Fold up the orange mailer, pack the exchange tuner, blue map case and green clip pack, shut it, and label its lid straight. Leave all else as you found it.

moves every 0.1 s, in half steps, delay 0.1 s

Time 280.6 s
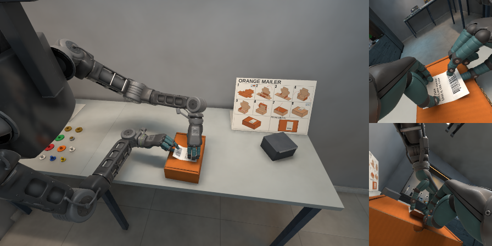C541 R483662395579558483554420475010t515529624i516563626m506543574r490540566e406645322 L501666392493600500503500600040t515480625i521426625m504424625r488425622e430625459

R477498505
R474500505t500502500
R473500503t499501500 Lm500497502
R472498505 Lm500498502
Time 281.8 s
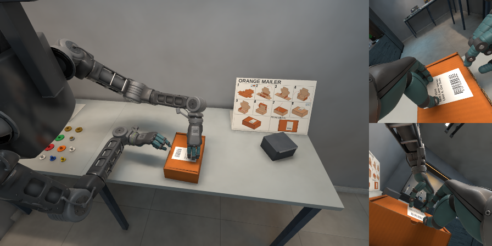C541 R469660398578560483555421474020t515522624i515571625m506543574r490540566e401646323 L500665392493600500503500600041t515481625i521426625m504423627r488425622e430625460

R437456512501500510500t500479500i500521500e484502506 L467482506m500502499
R447444511502500511500t500476500i500524500e481502509 L450490511
R457440510502500511500e485500514 L439498513m500502499
R477460505i500506500 L444506511m500501499
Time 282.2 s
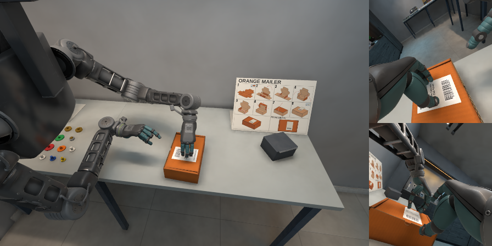C541 R457649401573566485561426472054t515500624i515595625m506543574r490540566e398646324 L490663394493600500504500600040t515481625i521426625m504425626r488425622e424628466

R493486501 L461512508
L481520504
R500500500 L493526501
L500518500
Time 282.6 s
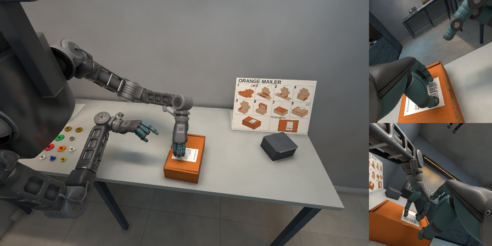C541 R456647401573567484562426472057t515497624i515596626m506543574r490540566e398646325 L485666395493600500504500600040t515481625i521426625m504426625r488425622e419630468

hold
hold
L500498500t500506500i500494501m500492501r500494500
L501466504500498500500t500518500i500482501m500482501r500484500
L501432513500496500500t500521500i500480500m500472499r500482500
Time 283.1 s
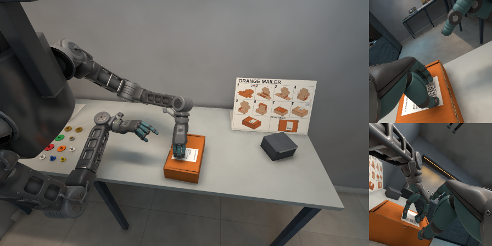C541 R456647401573567484562426472057t515497624i515596626m506543574r490540566e398646325 L485664395493600500503500600053t515487625i521418626m504419626r488419622e420630469

L507428540500486500500m500483499r500485499
L510448567500478500500m500494499
L509462584501472501500
L509466587501472501500m500502501r500499500
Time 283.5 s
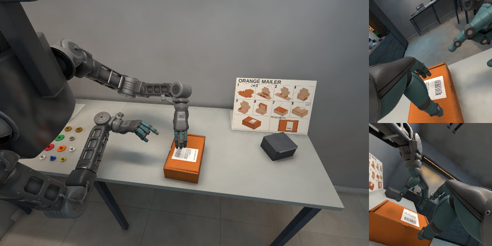C541 R456647401573567484562426472057t515497624i515596626m506543574r490540566e398646325 L487652407493600499489500599084t515503625i521405625m504403625r488404621e417626477

L511468588500472500500
L511468588500470500500m500501500
R500500500 L511468588500470500500e467486538
L510470581500472500500
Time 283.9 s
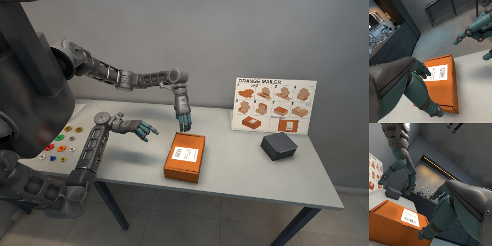C541 R456647401573567484562426472057t515497624i515596626m506543574r490540566e398646325 L489645426494600498468500595083t515503625i521405625m504404625r488404621e410622487

L507482551500484500500
L502492520500494500500
hold
hold
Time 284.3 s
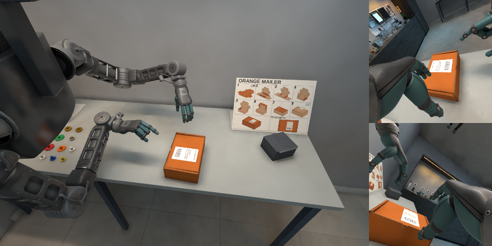C541 R456647401573567484562426472057t515497624i515596626m506543574r490540566e398646325 L490643432494600497461500592083t515503625i521405625m504404625r488404621e408621490

hold
hold
hold
L500502497
hold
